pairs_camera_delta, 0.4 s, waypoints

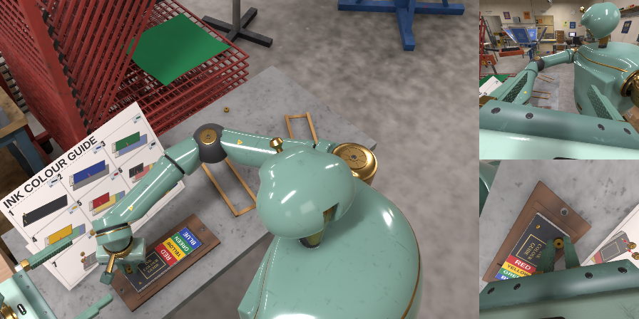R -281 276 1236, 0 60 80, -100 5 -4, 17. L -258 187 810, 74 -49 46, 64 73 -25, 110. Base. Camera 1201, 0 -60 -80

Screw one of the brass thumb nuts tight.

R: position x=-2 y=+2 z=-1 rotation rx=-0.4 ry=+30.5 rz=+41.1 grip=-17 | L: position x=-1 y=+1 z=+0 | base forward=+0 left=+0 turn_left=+0.0
